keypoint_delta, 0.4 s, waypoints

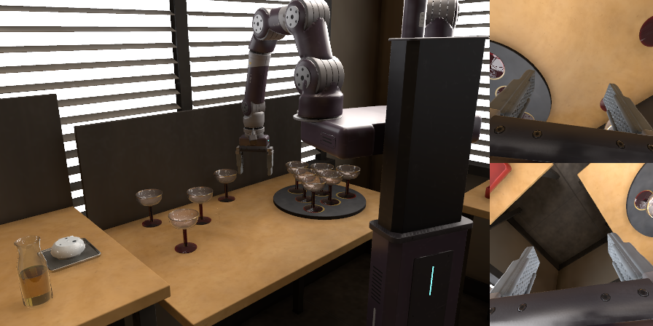R 662 220 1541, 0 100 0, -97 0 -25, 94. L 26 430 1367, 1 100 0, -97 1 25, 94. Base. Camera 597, -1 28 96, 100 2 0

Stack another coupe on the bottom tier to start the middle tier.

R499500500501499500501500500 L355512446496498449499500550 B500500500
